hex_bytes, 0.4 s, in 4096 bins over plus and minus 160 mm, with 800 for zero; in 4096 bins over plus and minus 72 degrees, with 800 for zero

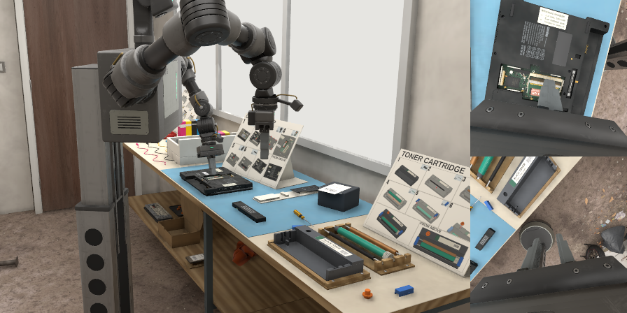R 80 315 1317, 0 100 0, -10 0 -100, 30. L -95 601 2146, 15 93 -33, -90 0 -44, 0. Base. Camera 1457, 0 24 97, 100 0 0

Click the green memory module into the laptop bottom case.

800800800800800800B928207FE81C805855800FFF800800800
